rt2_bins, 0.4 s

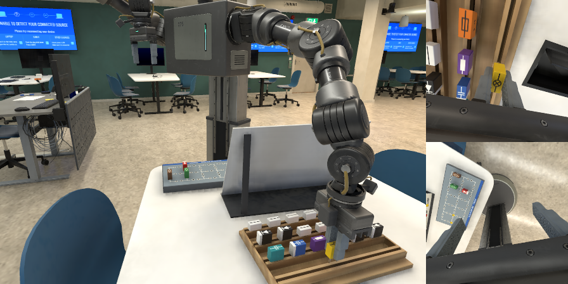R 301 -99 455, 0 0 -100, 0 -100 0, 110. L 418 712 77, 0 0 -100, 55 83 0, 16. Base. Camera 936 812 479, -71 -62 -32, -66 75 0

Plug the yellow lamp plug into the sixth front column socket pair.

0 128 128 128 128 128 128 0 150 66 158 129 127 79 254 128 128 128
